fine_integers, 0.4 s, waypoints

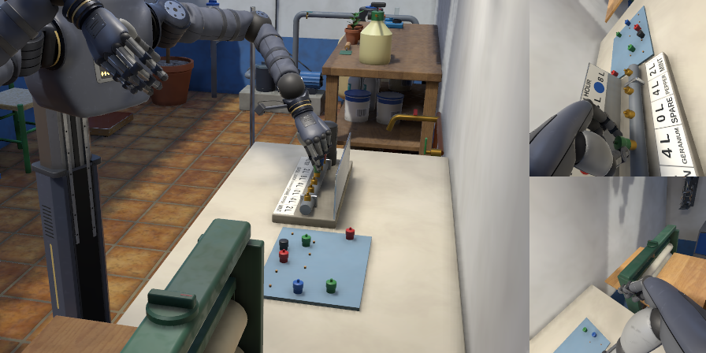R 522 -254 450, 43 61 -67, 76 -65 -10, 96, tips 15 -12 123, 21 106 124, 4 106 125, -13 107 122, -28 104 102. L 476 347 86, 22 19 -96, -78 62 -6, 4, tips 15 -35 123, 15 -63 125, 7 -45 62, -10 -43 56, -22 -42 51. Base. Camera 1359 -1050 696, -56 74 -36, 80 61 1
52238,-25355,45015,-23253,-10087,-9662,9600,1494,-1203,12306,2112,10563,12425,394,10632,12533,-1255,10667,12163,-2815,10435,10223,47591,34716,8557,-12455,25679,1026,442,1522,-3471,12267,1525,-6281,12504,657,-4547,6234,-1011,-4339,5564,-2209,-4186,5057,0,0,0

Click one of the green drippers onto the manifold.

52678,-25272,44815,-23276,-10083,-9605,9600,1492,-1201,12307,2112,10562,12425,393,10631,12533,-1256,10666,12164,-2816,10434,10224,47750,34837,7757,-12518,25771,1131,0,2250,-7607,9778,2551,-1754,9715,650,-4474,6319,-1023,-4362,5552,-2170,-4187,5049,14,2,-9
